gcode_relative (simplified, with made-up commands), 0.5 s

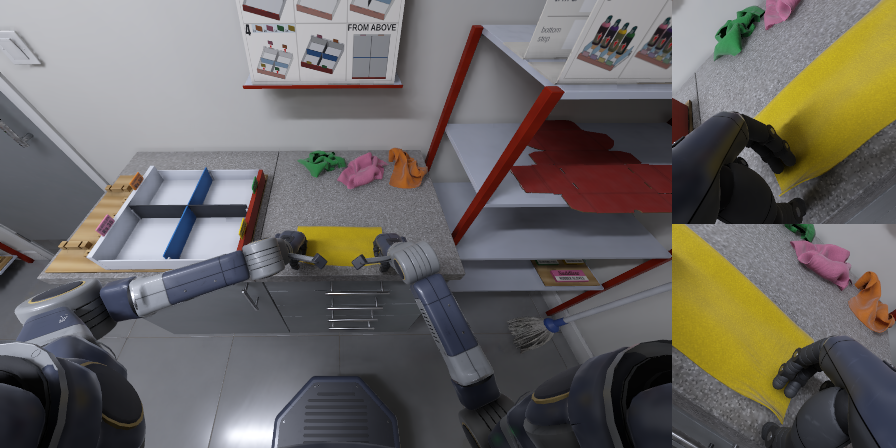R 456 -128 18, 3 0 -100, 100 7 3, 32, tips 15 24 124, 24 71 125, 6 70 125, -10 41 66, -21 39 59. L 462 106 19, 3 0 -100, -99 14 -3, 32, tips 15 -24 124, 23 -70 125, 7 -71 126, -10 -40 66, -21 -39 59. Base. Head 0 52. Camera 108 0 635, 61 0 -79, 0 -100 0

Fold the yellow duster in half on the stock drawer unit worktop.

T1 G91 G1 X-3.1 Y-0.9 Z-1.6 A0.0 B1.1 C-0.5 S25.4
T1 M100 (thumb) 0.9 7.1 -1.0
T1 M100 (index) 0.0 -2.1 0.0
T1 M100 (middle) 0.0 -4.1 -1.0
T1 M100 (ring) 0.0 0.0 -1.0
T1 M100 (little) -0.2 0.0 -1.1
T2 G91 G1 X-5.5 Y-0.2 Z-2.1 A0.0 B1.1 C1.0 S25.4
T2 M100 (thumb) -0.1 -4.3 0.0
T2 M100 (index) 0.0 4.1 0.0
T2 M100 (middle) 0.1 4.3 0.0
